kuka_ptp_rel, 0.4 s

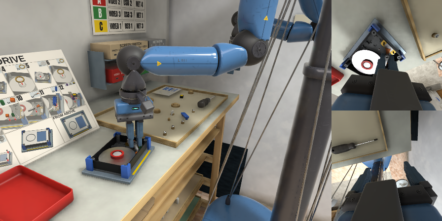R joints 4 -35 137 0 -102 -1, 220 -226 152, 0 0 -100, -6 -100 0, 94. L joints 43 -4 96 0 -91 -85, 321 436 46, 0 -1 -100, -67 -74 0, 13. Torso joints 845. Base. Camera -31 899 360, 45 -82 -36, -87 -49 2

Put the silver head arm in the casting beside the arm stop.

R: PTP_REL {A1 -0.17, A2 -0.04, A3 0.04, A4 -0.02, A5 0.01, A6 0.16}
L: PTP_REL {A1 -0.08, A2 -0.19, A3 -0.21, A4 -0.26, A5 0.67, A6 0.05}
L: GRIP(26.6)
